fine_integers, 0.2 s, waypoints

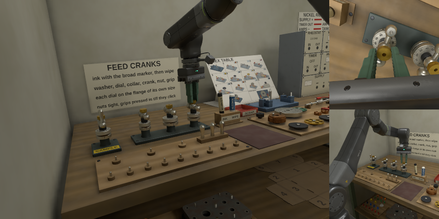R 716 54 982, 0 0 -100, -44 90 0, 24. Camera 19 415 1129, 92 -32 -22, -35 -93 -8
71610,5398,98175,7012,-30609,2,2391

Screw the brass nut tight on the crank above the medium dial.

71580,5387,98089,6312,-30751,6,1435
